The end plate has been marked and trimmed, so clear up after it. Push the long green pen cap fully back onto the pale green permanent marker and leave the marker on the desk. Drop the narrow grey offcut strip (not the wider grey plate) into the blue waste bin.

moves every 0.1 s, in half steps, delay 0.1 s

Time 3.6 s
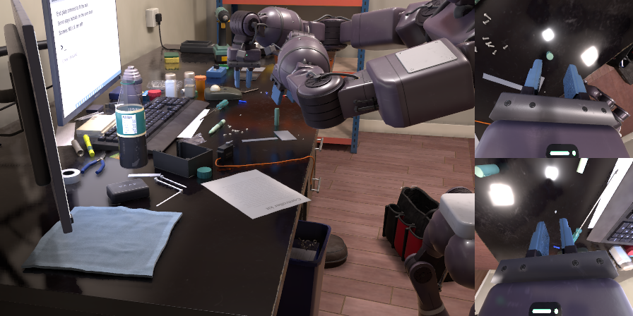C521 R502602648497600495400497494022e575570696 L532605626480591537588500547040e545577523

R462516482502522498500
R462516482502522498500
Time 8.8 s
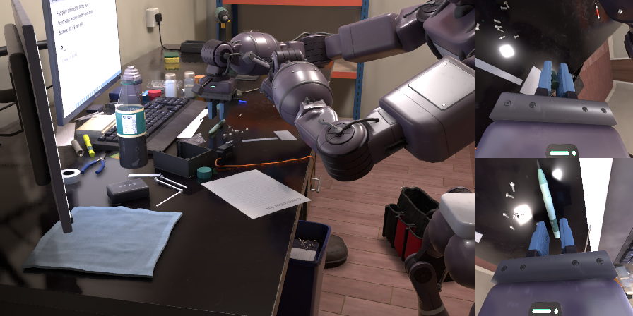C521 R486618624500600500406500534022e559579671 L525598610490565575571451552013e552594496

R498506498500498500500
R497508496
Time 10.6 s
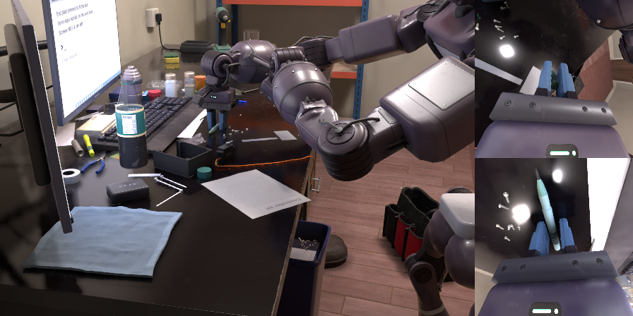C521 R486625623500600500405500531022e559581669 L525598610490565575571451552013e552593496

hold
hold
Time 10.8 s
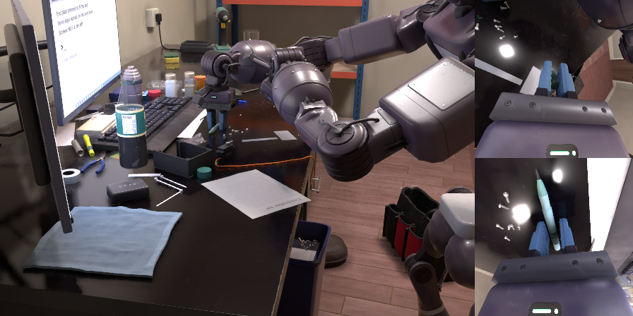C521 R486625623500600500405500531022e559581669 L525598610490565575571451551013e552594496

hold
R500500500500500500478
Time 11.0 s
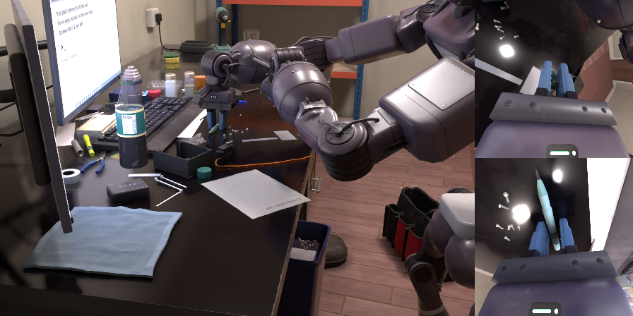C521 R486625623500600500405500531022e559581669 L525598610490565575571452552013e552594496

hold
hold
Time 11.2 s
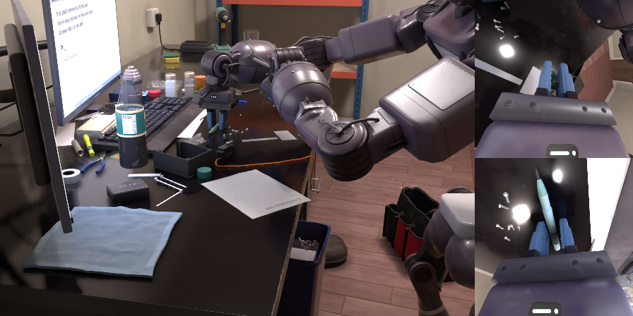C521 R486625623500600500405500531022e559581669 L525598610490565575571452552013e552594496

hold
hold
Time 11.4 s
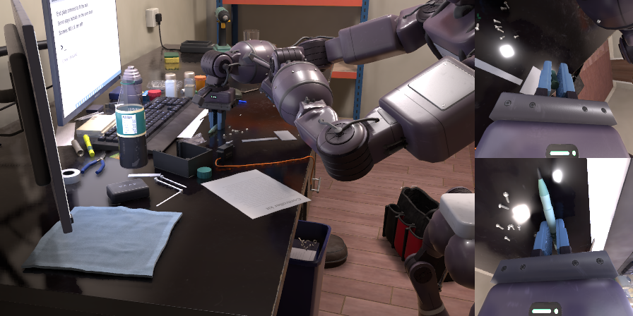C521 R486625623500600500405500531010e559581669 L525598610490565575571452552013e552594496

hold
hold
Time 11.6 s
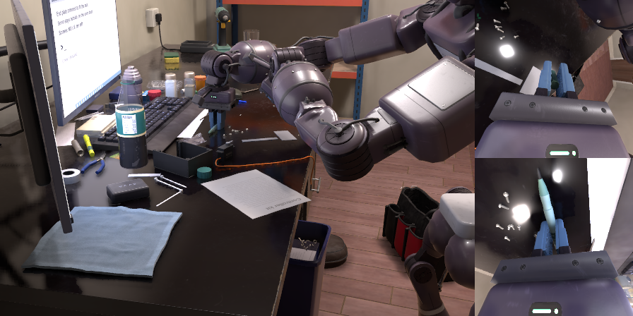C521 R486625623500600500405500531010e559581669 L525598610490565575571452552013e552594496

hold
R500490500 L499498496504498497500
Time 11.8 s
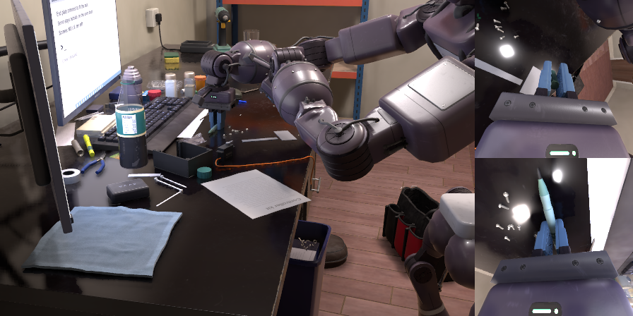C521 R486625623500600500405500531009e559581669 L525598610490565575571452552013e552594496

R500480500 L498494490508496497500
R504462499498500500500 L498488478515494493500
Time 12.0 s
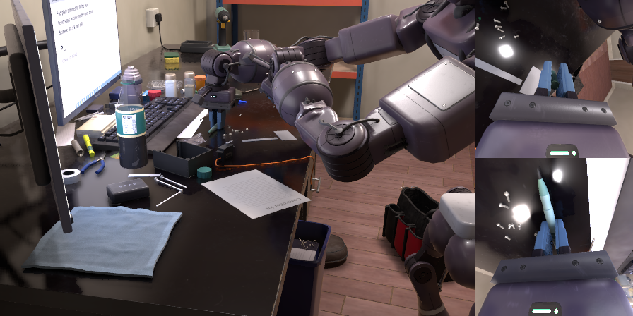C521 R486624623500600500405500531009e559581669 L524597610490564576570450551013e552594495

R514450497496498501500 L496482468521492490500
R532444496490498502500 L496476458528490485500
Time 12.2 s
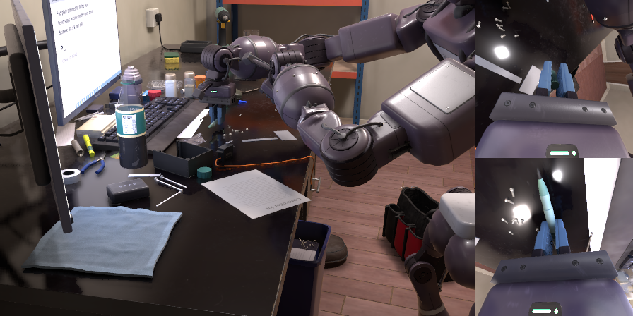C521 R486620623500600499405500531009e559580670 L524596607489560580567445550013e554595493

R554448494484498503500 L496474454531488482500
R580462492478496502500 L495474450533486482500
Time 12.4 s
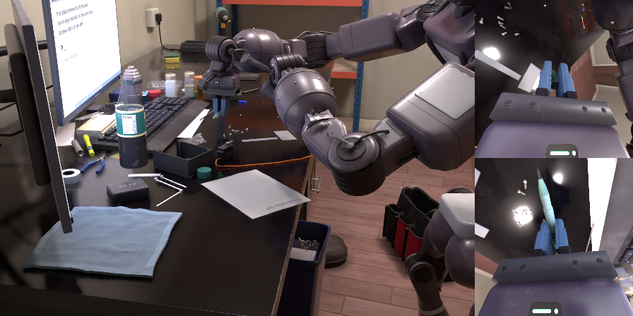C521 R490614622499600495405500530009e560578673 L524593603489552585562437546013e556598488

R595472487472494501500 L493472450532486484500
R607478487468494502500 L494474454530488484500
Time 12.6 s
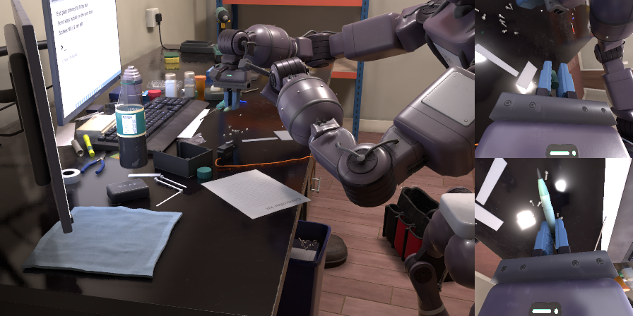C521 R499610621498599487404502529009e564579680 L523590598488542590555428541013e560601483

R609478486468494502500 L495476462526490487500
R607478485468494502500 L495484472519492491500
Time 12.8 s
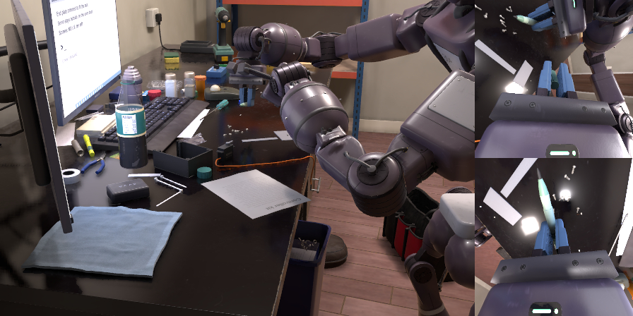C521 R510607620497597476404504527009e571581687 L523588593486534593550421536013e564604479

R598478482470494501500e566520551 L497490482513494494500
R580480481476496502500e551518535
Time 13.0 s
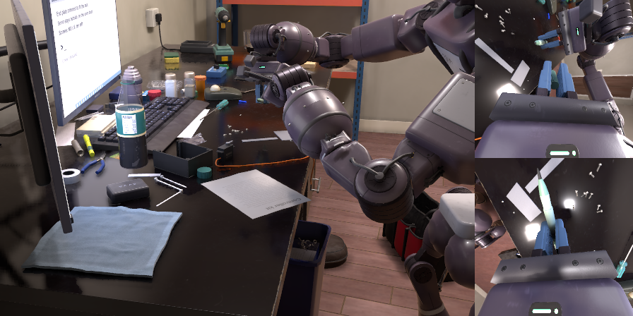C521 R520605618497594465403505524009e578583694 L522586590484528595546418532013e567606476

R557482479482496501500
R529488480490498500500 L498500500
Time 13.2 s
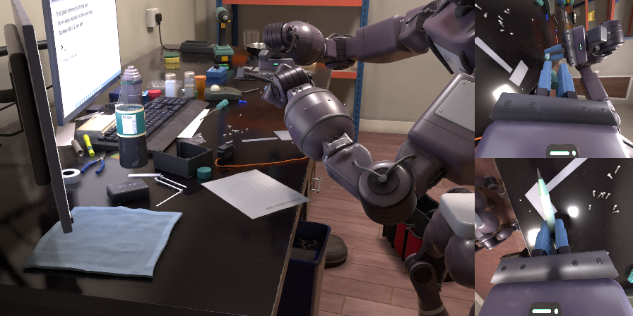C521 R529602616496590457403506522009e585585699 L522586590484527595545416531013e568607476

R512492486
R503496491498500500500
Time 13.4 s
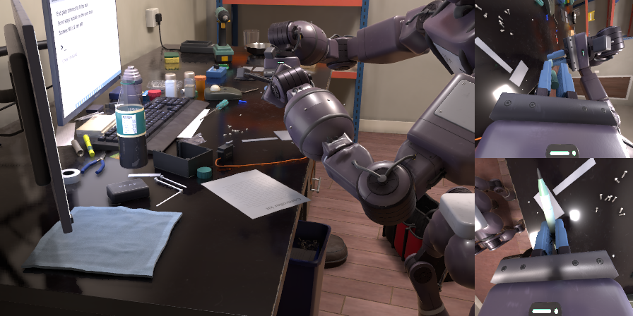C521 R531602614497589455403507522009e585585699 L522586590484527595545416531013e568607476

hold
hold
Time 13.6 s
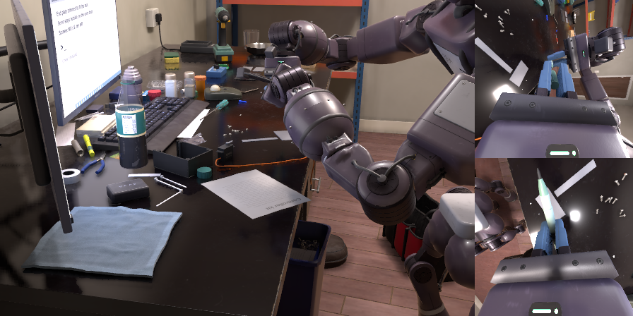C521 R531601614497589455403507522009e585585699 L522586590484527595545417531013e568607476

R500500500
hold
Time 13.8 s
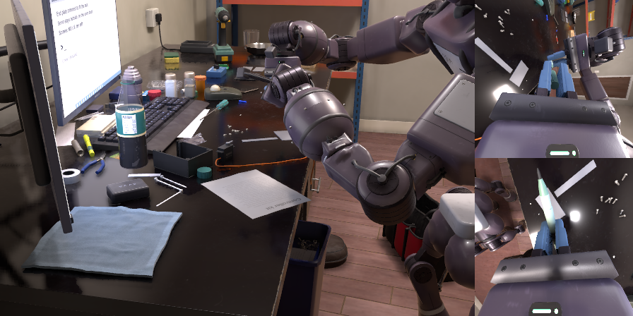C521 R531601614496589455403507521009e585585699 L522586590484527595545417531013e568607476

R501496494
R499494486
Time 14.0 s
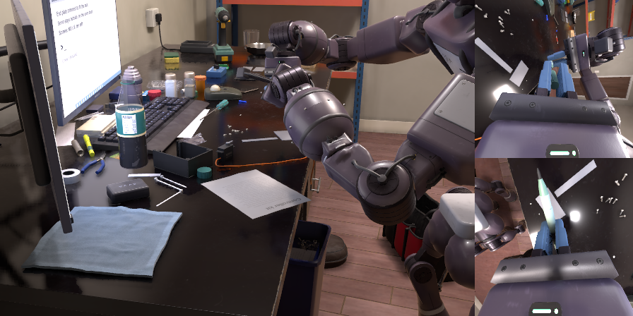C521 R531601614496589455403507521009e585585699 L522586590484527595545417531013e568607476

R498492478
R496490478
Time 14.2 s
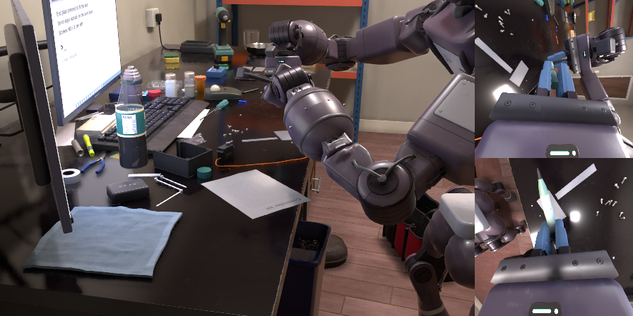C521 R531601612496589455403507521009e584585698 L522586590484527595545417531013e568607476

R494488479
R494488479
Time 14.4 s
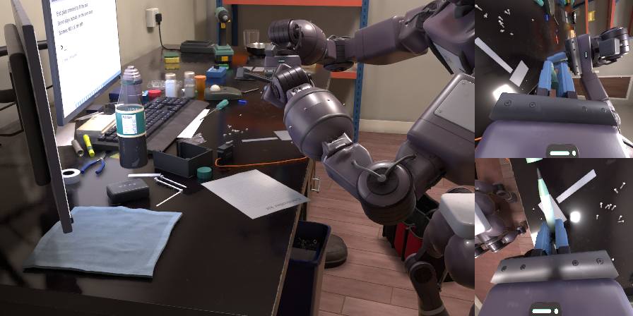C521 R530599609496589455403507521009e581586695 L522586590484527595545417531013e568607476

R496490476
R494488479
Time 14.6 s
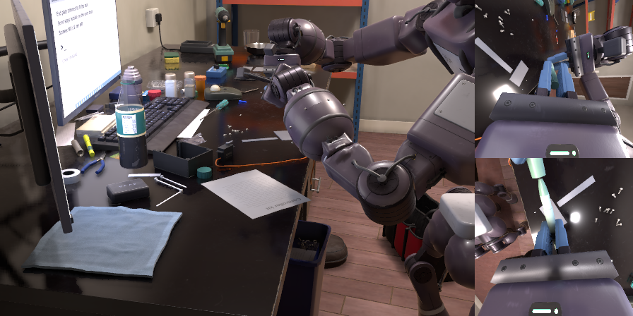C521 R530598607497589455403507521009e580586695 L522586590484527595545417531013e568607476

R496492487
hold
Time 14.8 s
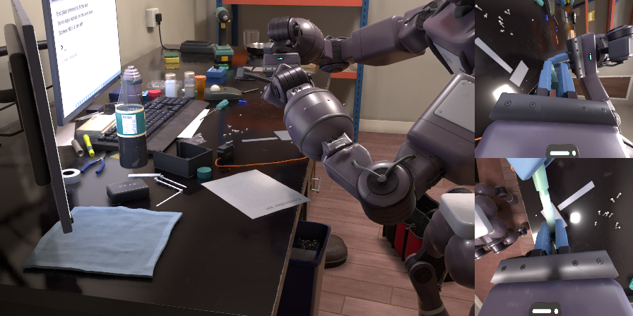C521 R529597605497589455403507521009e578586693 L522586590484527595545417531013e568607476

hold
hold
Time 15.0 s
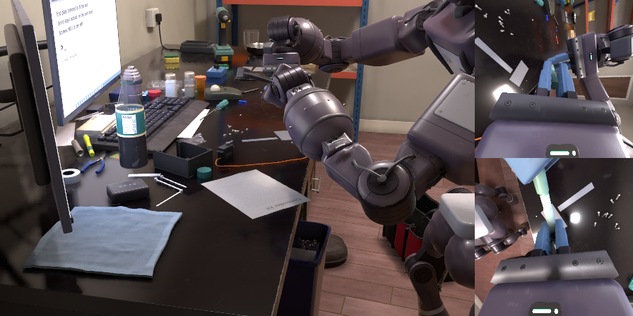C521 R529597605497589455403507521009e578585692 L522586590484527595545417531013e568607476

R499496492
R497492484498500500500
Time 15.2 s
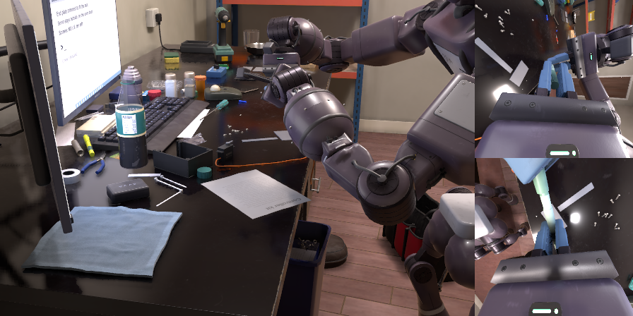C521 R529597605496589455403507521009e578585692 L522586590484527595545417531013e568607476

R494488477
R494488477 L502500500
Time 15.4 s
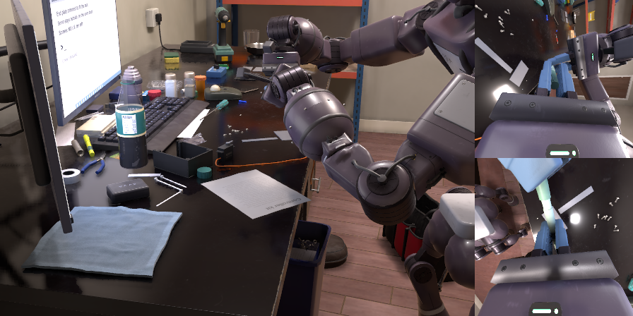C521 R529596603496589454403507521009e577585691 L522586590484527595545417531013e568607476

R493488475498500500500
R493488475
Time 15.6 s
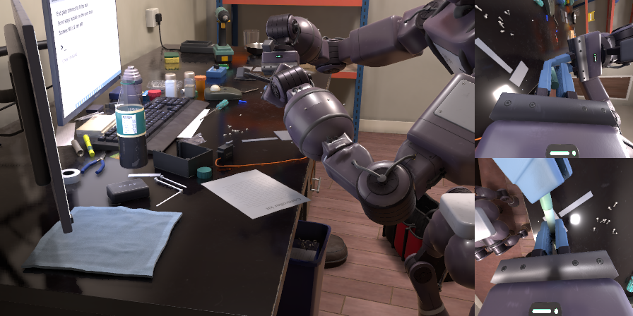C521 R528595601497589455403507521009e575585689 L522586590484527595545417531013e568607476

R493486473
R493484471
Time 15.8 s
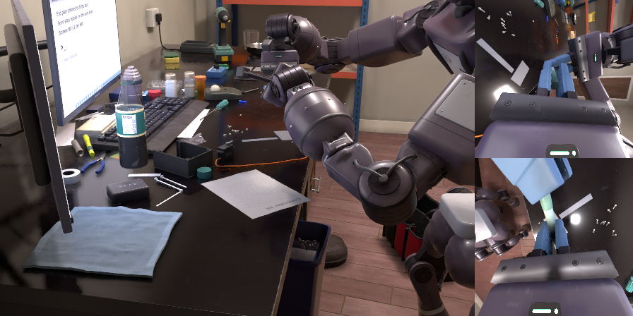C521 R528594599497589455403507521009e573585688 L521585588483527595546417532013e568607475

hold
hold
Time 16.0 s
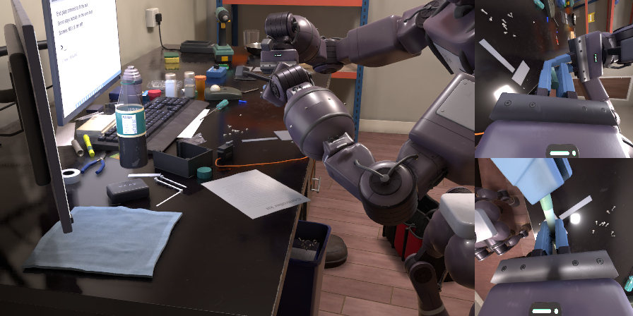C521 R527594598497590456403507521009e572585686 L521584587483527595546417532013e568606474

hold
R499496494
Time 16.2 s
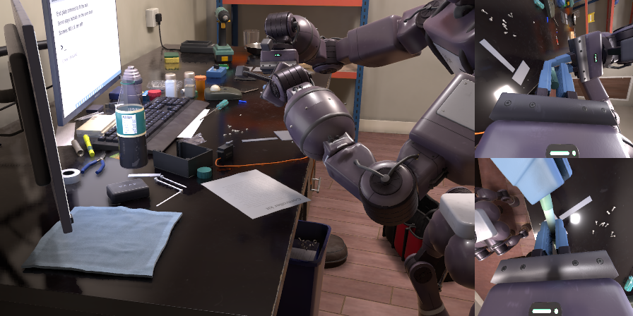C521 R527594598497590456403507521009e572585686 L521584587483527595546417532013e568606474

R503502506
R505508517496502501500
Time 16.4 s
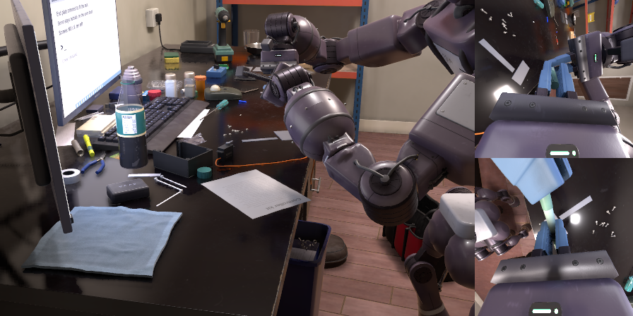C521 R528594599497589455403507521009e572585687 L521585588483527595545417532013e568606474

R504508520500502500500
R501506514
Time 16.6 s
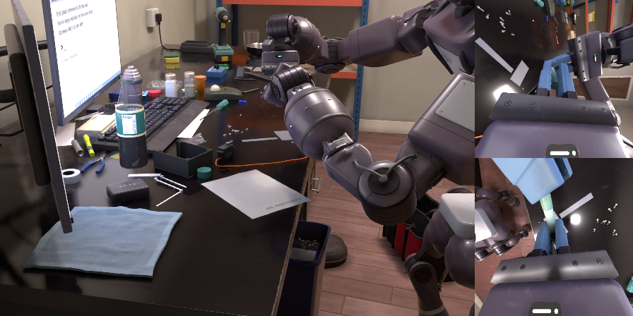C521 R528595601497589454403507521009e574585688 L522586589483527595545417532013e568607475

hold
hold
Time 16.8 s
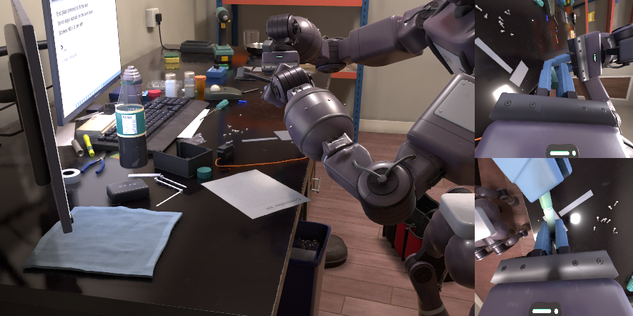C521 R528595602497589455403507521009e575585689 L522586590484527595545417531013e568607476

hold
R503508518
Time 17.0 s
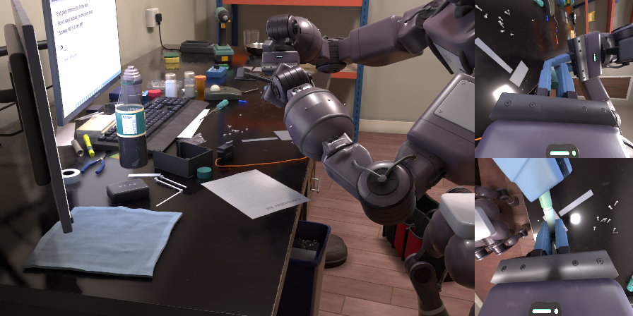C521 R528595602497589455403507521009e575585690 L522586590484527595545417531013e568607476

R508514531
R511518539
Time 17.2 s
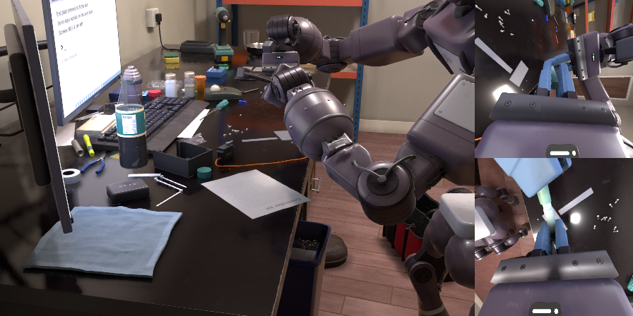C521 R529596604497589455403507522009e576585690 L522586590484527595545417531013e568607476

R508516533
R503508514
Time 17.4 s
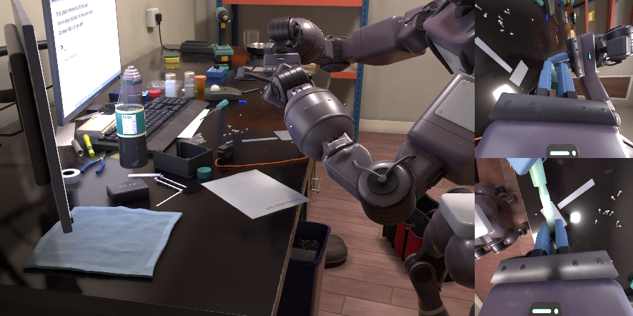C521 R530598607496589455403507522009e579585694 L522586590484527595545417531013e568607476

R499498494
R496490478
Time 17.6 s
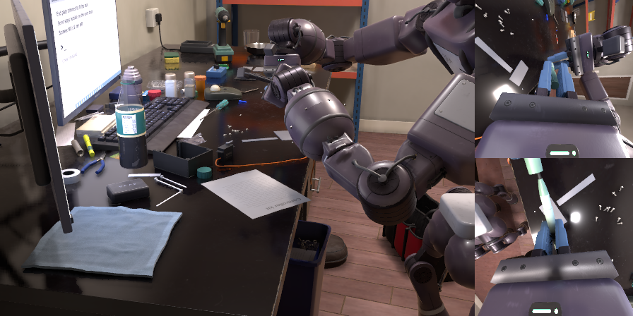C521 R530599608496589455403507522009e581585695 L522586590484527595545417531013e568607476

R494488477
R493488475
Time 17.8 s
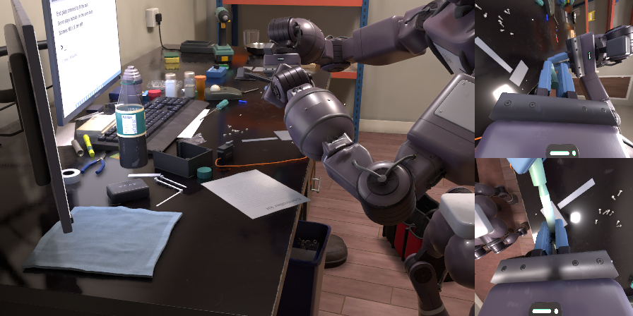C521 R530597606497589455403507522009e579585694 L522586590484527595545417531013e568607476

R493488475498500500500
R494488477
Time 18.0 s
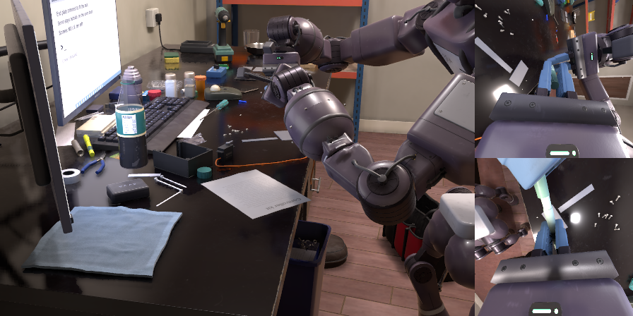C521 R529596603497589455403507522009e576585691 L522586590484527595545417531013e568607476

R494490481
R496492489
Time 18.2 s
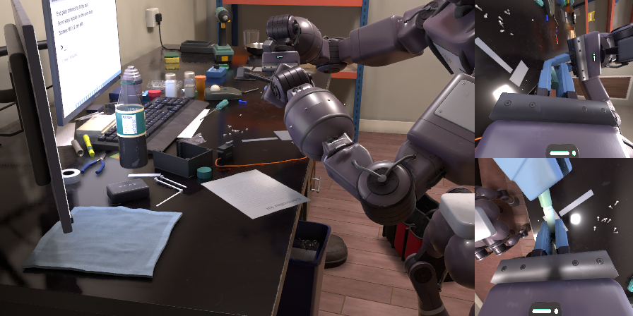C521 R528595601497589455403507522009e574585689 L522586590484527595545417531013e568607476

hold
hold
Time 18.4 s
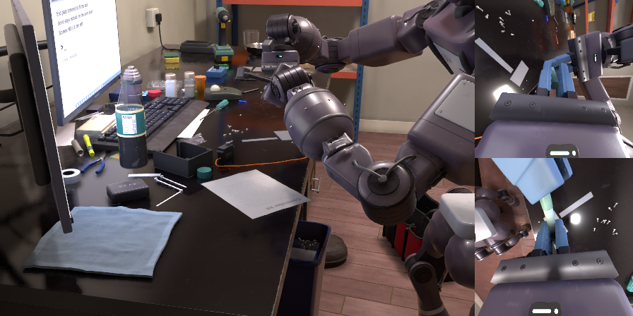C521 R528595600497589455403507522009e574585689 L522586589483527595545417531013e568607475

hold
R500500500
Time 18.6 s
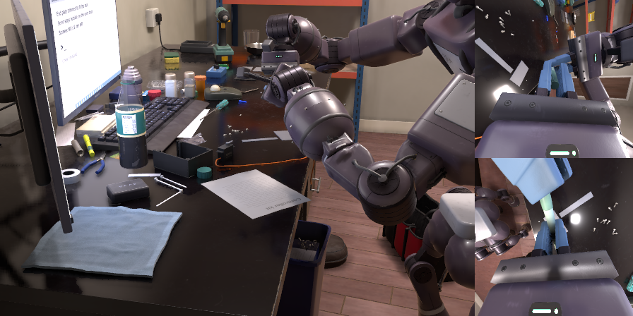C521 R528595601497589455403507522009e574585689 L522586589483527595545417531013e568607475

R500500502
R501500504
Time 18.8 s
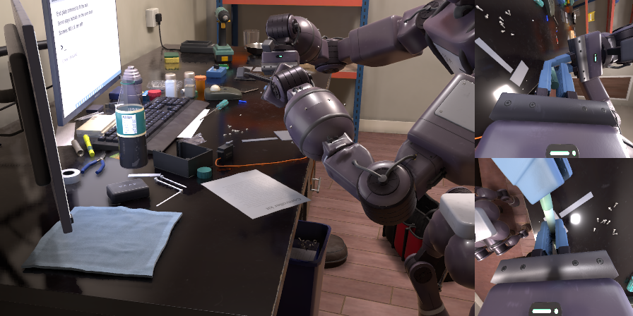C521 R528595601497589455403507522009e574585689 L522586589484527595545417531013e568607475

R499502506500500500500
hold
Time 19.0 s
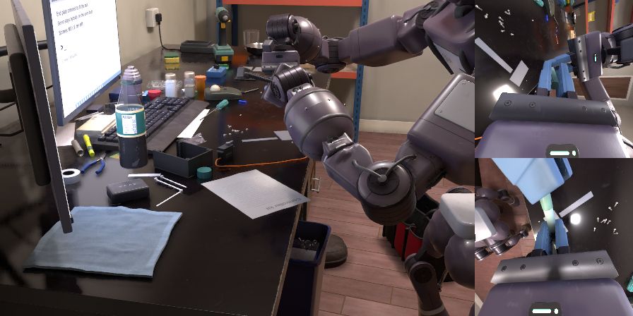C521 R528595601497589455403507521009e574585689 L522586590484527595545417531013e568607476

hold
hold
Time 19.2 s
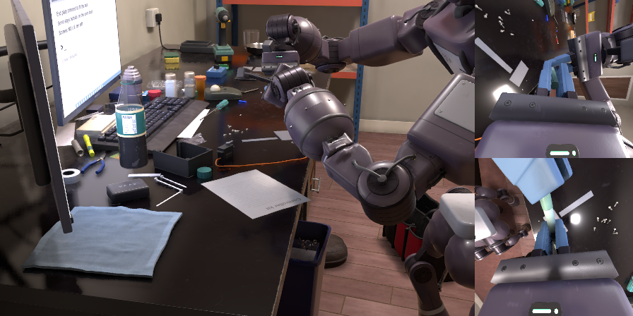C521 R528595601497589455403507521009e575585689 L522586590483527595545417531013e568607476

L500500498500500500523
hold
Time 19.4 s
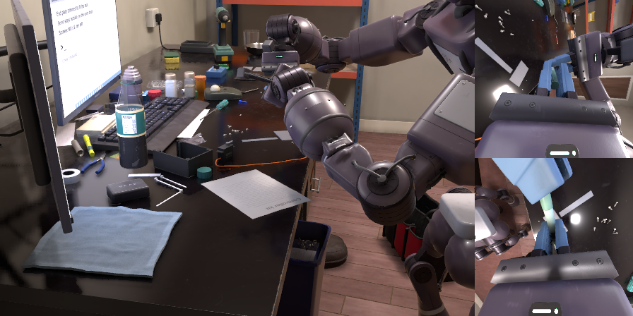C521 R528595601497589455403507521009e575585689 L522586590483527595545417531013e568607476

R500500502
hold
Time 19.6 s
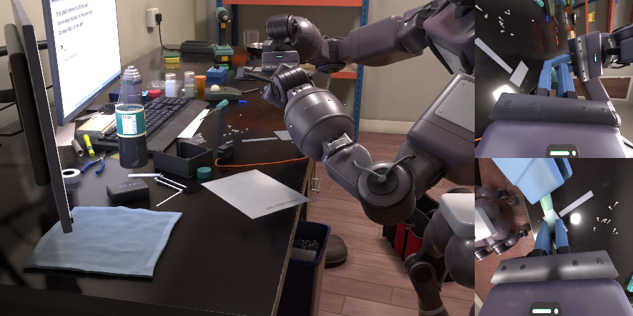C521 R528595601497589455403507521009e575585689 L522586590483527595545417531017e568607476

hold
hold
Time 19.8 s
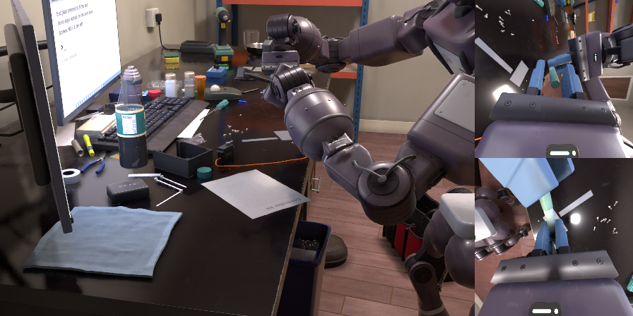C521 R528595601497589455403507522009e575585689 L522586590483527595545417531036e568607476

hold
R498502502 L503498491
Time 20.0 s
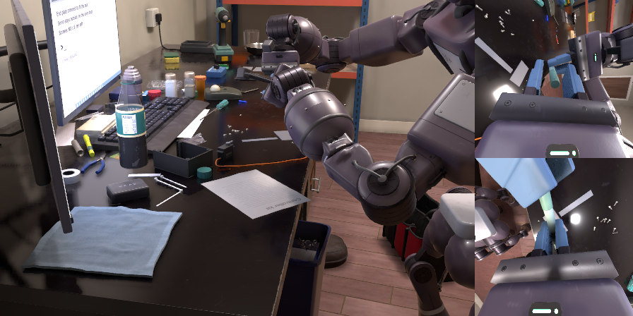C521 R528595601497589455403507522009e575585689 L522586590483527595545417531036e568607476

R497502507 L505494481
R491506516502500500500 L507490462
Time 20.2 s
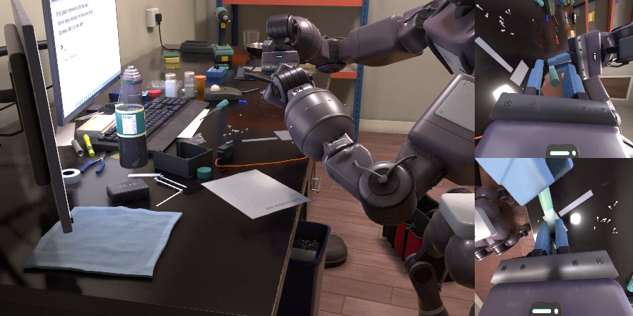C521 R528595602497589455403507522009e575585690 L522586589483527595545417531036e568607475

R480512524506500499500 L513486447
R457522530514502499500 L520488431
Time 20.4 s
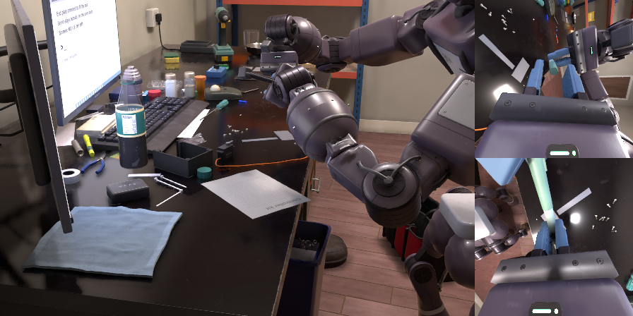C521 R527596604497590456403507522009e575585690 L523584584483527595545417532036e569607472

R433528535520504498500 L525492424
R414532540526506497500 L532500421
